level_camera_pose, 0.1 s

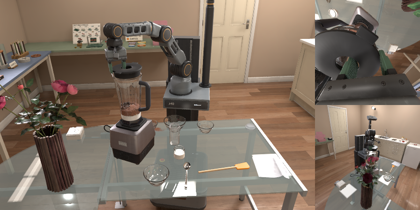R -213 395 1195, 1 100 0, -94 1 -35, 54. Base. Camera 927, -1 45 89, 100 3 0
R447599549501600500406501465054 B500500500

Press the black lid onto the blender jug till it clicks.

R447599549501600500406501465044
